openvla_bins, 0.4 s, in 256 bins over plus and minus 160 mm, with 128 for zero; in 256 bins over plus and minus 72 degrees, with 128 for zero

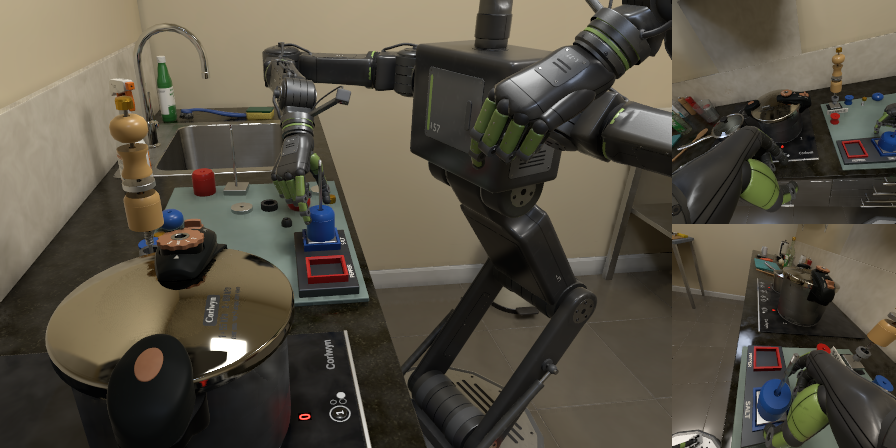R -36 -31 948, 34 89 30, -37 42 -83, 49, tips 15 4 123, 15 92 125, 7 43 74, -10 40 66, -21 39 59. L 183 -79 588, -17 68 71, 90 -19 40, 14, tips 15 -27 124, 15 -67 126, 6 -43 74, -10 -40 66, -22 -39 60. Base. Camera 487, 0 -90 -44

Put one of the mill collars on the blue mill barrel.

122 98 170 128 129 129 96 128 133 122 128 122 121 128 128 128 128 128 128 128 128 128 128 128 128 128 128 128 37 128 128 128 128 128 128 128 128 128 128 128 128 128 128 128 128 128 128
